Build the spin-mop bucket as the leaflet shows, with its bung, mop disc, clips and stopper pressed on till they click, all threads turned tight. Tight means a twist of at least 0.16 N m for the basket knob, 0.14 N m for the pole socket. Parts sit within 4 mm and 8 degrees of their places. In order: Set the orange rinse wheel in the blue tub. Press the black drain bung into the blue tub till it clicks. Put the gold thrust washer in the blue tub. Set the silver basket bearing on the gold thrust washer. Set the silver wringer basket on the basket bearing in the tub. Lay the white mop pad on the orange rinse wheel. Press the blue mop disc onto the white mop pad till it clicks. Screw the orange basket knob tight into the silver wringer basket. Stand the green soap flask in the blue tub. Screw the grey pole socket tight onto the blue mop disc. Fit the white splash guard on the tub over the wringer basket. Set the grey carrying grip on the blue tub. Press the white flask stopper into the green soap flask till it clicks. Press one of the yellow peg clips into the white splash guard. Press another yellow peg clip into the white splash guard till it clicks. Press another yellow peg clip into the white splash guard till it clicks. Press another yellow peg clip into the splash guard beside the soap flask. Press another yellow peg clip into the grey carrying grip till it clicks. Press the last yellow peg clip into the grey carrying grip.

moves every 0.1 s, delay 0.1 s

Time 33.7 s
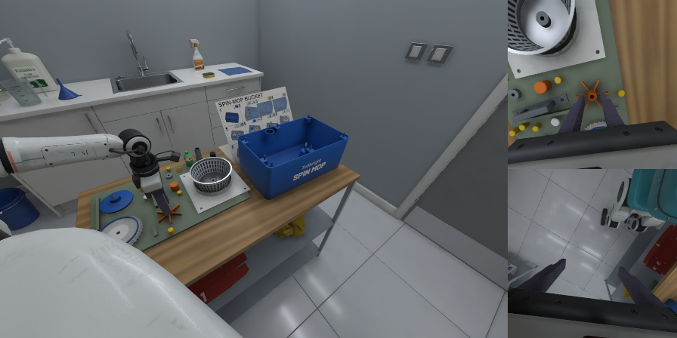C540 R595563233500600500417500556128e620523168 L424632351500600500547500412038e379539295 E534540

L500512500
L500508500
L500504500
hold
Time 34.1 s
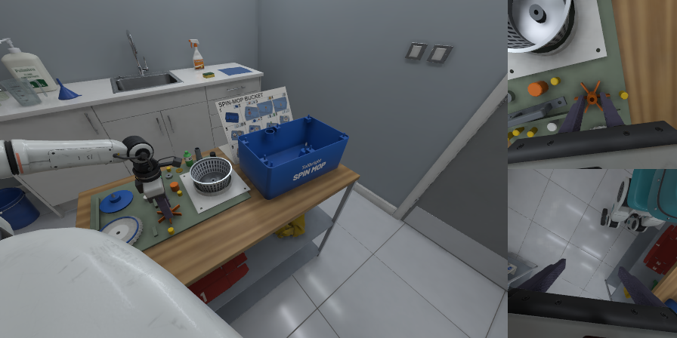C540 R595563233500600500417500556128e620523168 L424635351500600500547500412038e380539296 E534540

hold
L500499500500500500481
hold
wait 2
L500500500500500500495
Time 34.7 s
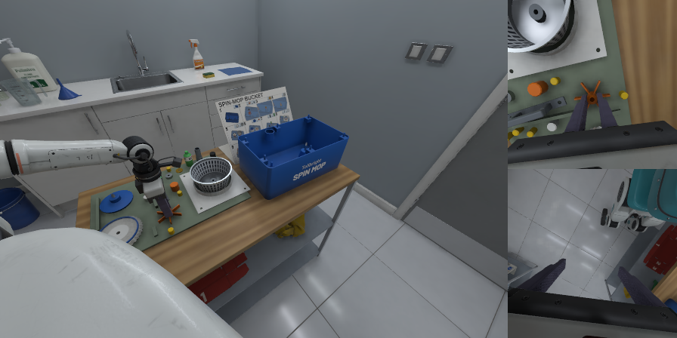C540 R595563233500600500417500556128e620523168 L424635351500600500547500412022e380539296 E534540

L500496500
L500490500
L500480500
L500471500
